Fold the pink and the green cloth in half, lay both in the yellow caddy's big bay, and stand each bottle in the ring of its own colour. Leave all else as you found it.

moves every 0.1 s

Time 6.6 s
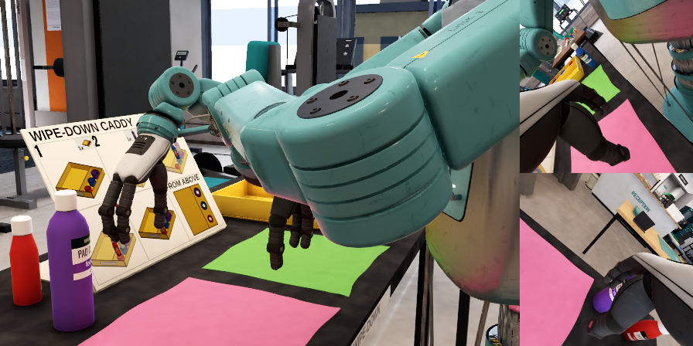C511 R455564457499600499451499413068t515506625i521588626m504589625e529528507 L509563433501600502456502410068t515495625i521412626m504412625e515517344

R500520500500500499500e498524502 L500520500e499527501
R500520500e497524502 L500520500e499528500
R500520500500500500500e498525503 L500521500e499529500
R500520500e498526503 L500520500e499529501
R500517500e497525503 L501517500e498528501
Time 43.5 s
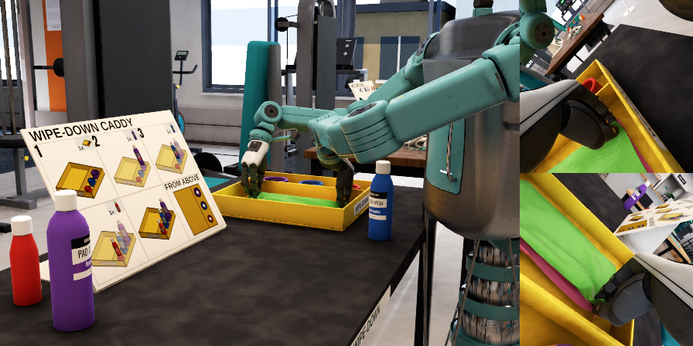C511 R496589623499600499454498411005t515531623i520550625m504553626e574545660 L551589597500600502460502408003t517464623i521442624m504447625e549533505

R501497501t500478501i501530501m500528500 L501495501t499527502m500468500
R500497501i500518498m501514498 L500491500i500485499
R500497501i500508498m501507498 L501485501t500507500m500485500
R501495502t500496500 L500474499m500489500
R501492501t500495500m500503500 L499464496m500492499
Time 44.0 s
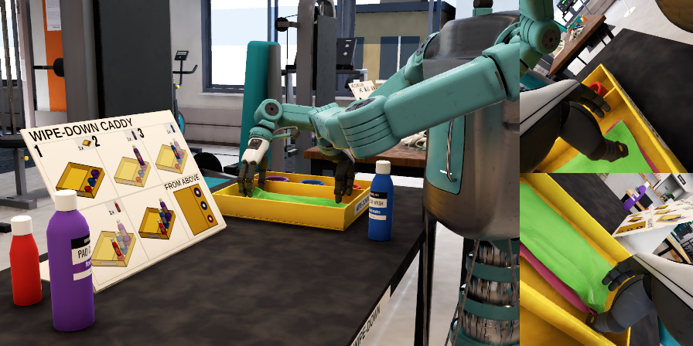C511 R496587624499600499454498411056t515512624i521584625m504583625e574544661 L551582597500600502460502408060t515491625i521416625m504415625e547530504

R500486499 L497458494m500498500
R499482498t500496499 L497456494m500503500e490474493
R498477497t500499500 L497455493e488464493
R498473497t500501500 L497455493e489458493
R498471496 L497455493e492461493
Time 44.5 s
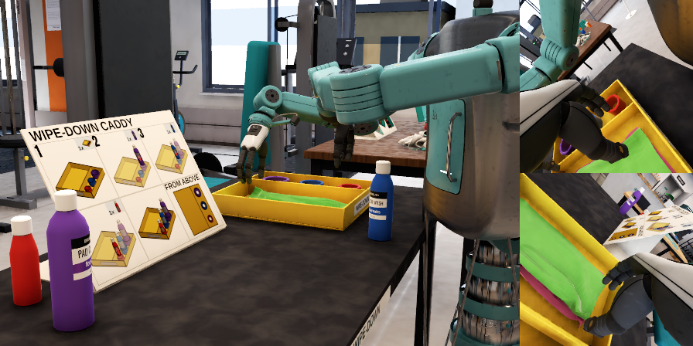C511 R495577623499600499454498411062t515508624i521584625m504584625e572541662 L549558593500600502460501408061t515491625i521416625m504415625e542514501

R499471496 L496456491500499499500e495473492
R499471496t500501500 L494461485500497499500
R498471496 L492467477500494500500
R498471496 L490478468500488500500
R498471496 L488488461499484500500
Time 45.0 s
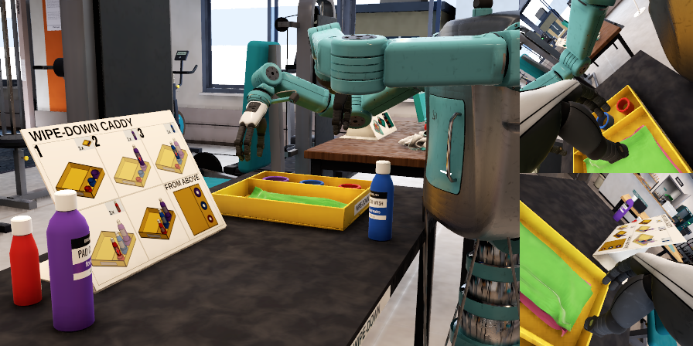C511 R494561621499600499453498411061t515509624i521584625m504584625e568536663 L546539583500600502469502405061t515491625i521416625m504415625e540503490

R498471496 L487494456499482500500
R498471496 L487496455500481500500
R499471496 L487498454500481499500e512494450
R499471495 L486498453499481499500
R500471495 L486498454499481500500
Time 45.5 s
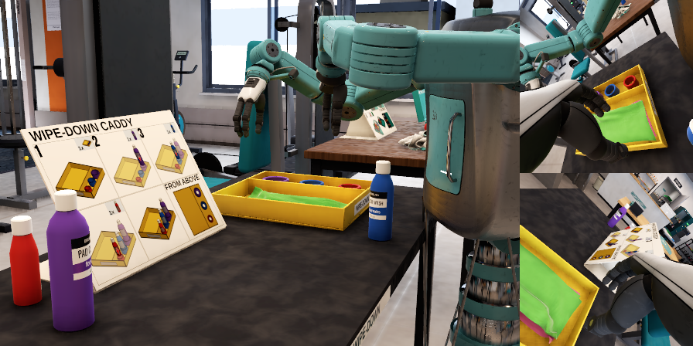C511 R494545618499600499454498411061t515509624i521584625m504584625e562530662 L539537559500600501504501400061t515491625i521416625m504415625e545500464

R501472495 L487498454500481500500
R504477495500503500500 L487498454500482500500
R507483494500507500500 L486498454499482499500
R510489494500510499500 L486498454499481499500
R512494494500512499500 L487498454499481500500e529496466
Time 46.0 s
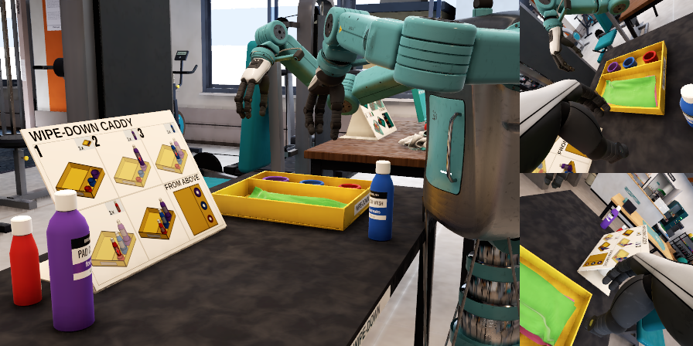C511 R496534615499600499446499416061t515509624i521584625m504584625e560526662 L531536534500600501538501407061t515491625i521416625m504415625e558499442

R513497494500512500500 L487498453499481500500e530496469
R514499494500512500500 L486498454499481500500e529497474
R514500494500512500500 L486498454499482500500e529498477
R515501494500512499500 L486498454500482500500e529498480
R515501494500512499500 L487498454500481500500
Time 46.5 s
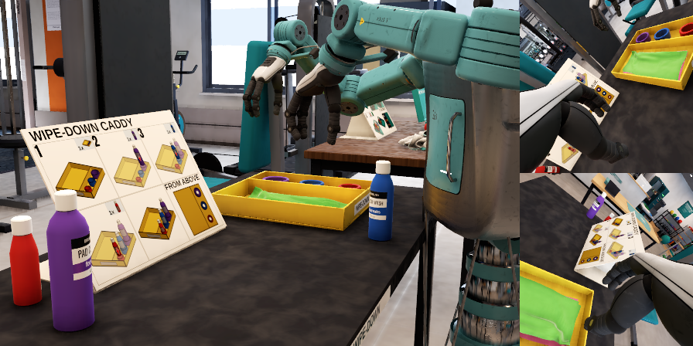C511 R504534612499600499428499430061t515509624i521584625m504584625e566527666 L524535510500600501567501426061t515491625i521416625m504415625e574498428

R513500494500512500500 L487498454499481500500
R512500495501510500500 L487498456499482500500
R510500496500508499500 L487498459499483500500
R508500496500507499500 L490498467500487500500
R506500497500505500500 L493499476500491500500
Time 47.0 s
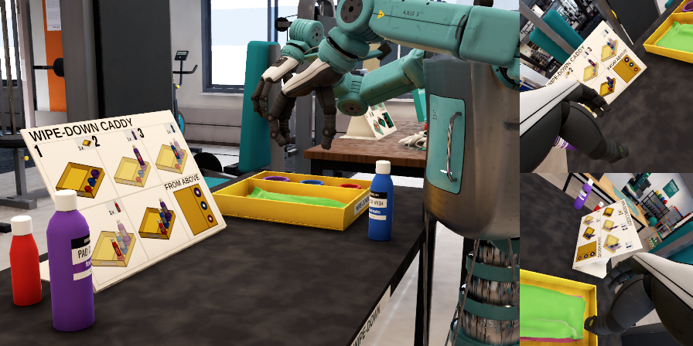C511 R509534610500600500418500443061t515509624i521584625m504584625e568528667 L518534489500600500586500448061t515491625i521416625m504415625e586498421

L496499487499495500500
R501500500500501500500 L499500496499498500500
hold
hold
B499501500
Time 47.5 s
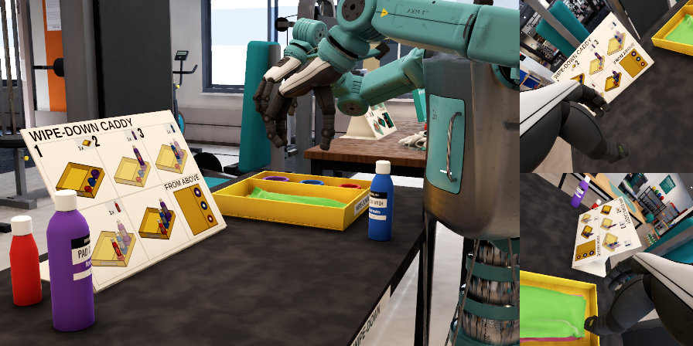C511 R511534609500600500416500446061t515509624i521584625m504584625e568528667 L517534484500600500589500454061t515491625i521416625m504415625e587498421

B493505500
B483512500
B471521500
B461528501
B455532501
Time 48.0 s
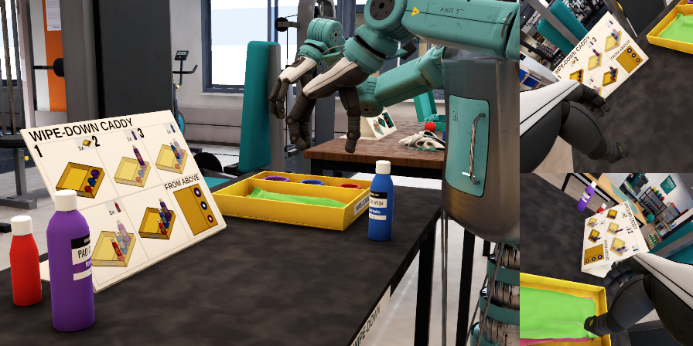C511 R522534601500600500416500446061t515509624i521584625m504584625e580528660 L528534476500600500589500454060t515491625i521416625m504415625e599498413

B453533501
B455531500
B460527500
L499500501 B469522501
B481514501
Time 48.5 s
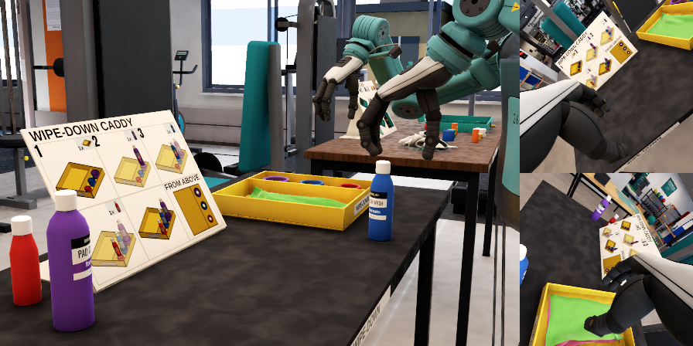C511 R545533587499600500416500446061t515509624i521584625m504584625e603528644 L552534462500600500589500454060t515491625i521416625m504415625e623498398

B493506500
hold
hold
hold
hold
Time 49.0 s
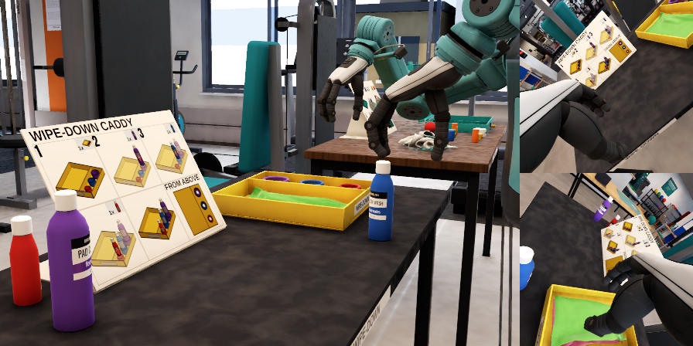C511 R548534585500600500416500446061t515509624i521584625m504584625e605528643 L554534460500600500589500454060t515491625i521416625m504415625e625498396

hold
hold
R505500489500495500500
R511500477500490500500
R516500466500485500500
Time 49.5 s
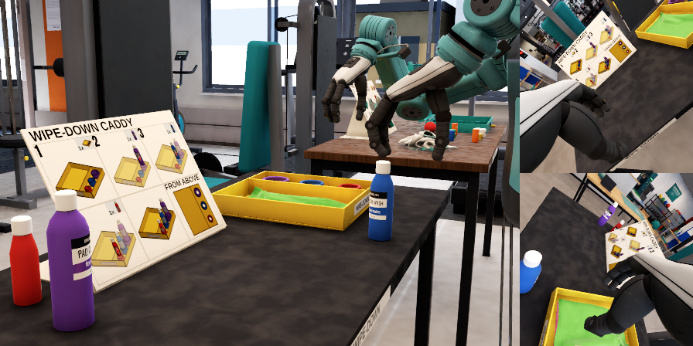C511 R550534581500600500419500442061t515509624i521584625m504584625e603528641 L554534460500600500589500454060t515491625i521416625m504415625e625498396

R518500461500482500500
R519501459500481500500
R520501459500481500500
R519502460500482500500
R518505462500482499500
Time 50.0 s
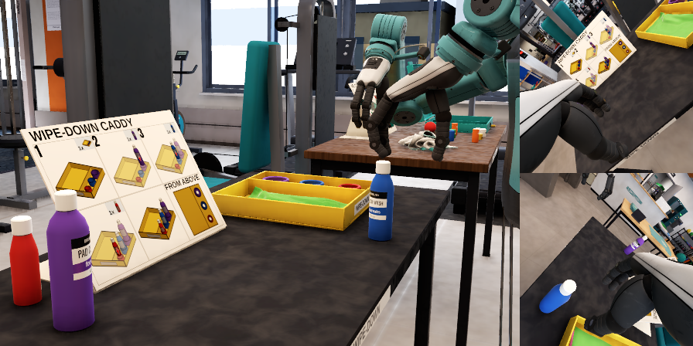C511 R560534559499600500444500417061t515509624i521584625m504584625e594531630 L554534460500600500589500454060t515491625i521416625m504415625e625498396

R514515470500486499500
R509524480499492500500
R505528490499496500500
R502525496
R500516499
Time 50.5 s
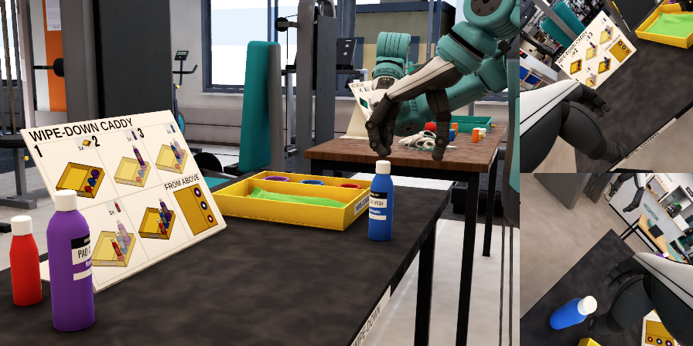C511 R565545549500600500457500410061t515509624i521584625m504584625e595538626 L554534460500600500589500454060t515491625i521416625m504415625e625498396

hold
hold
hold
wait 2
R499500501
hold
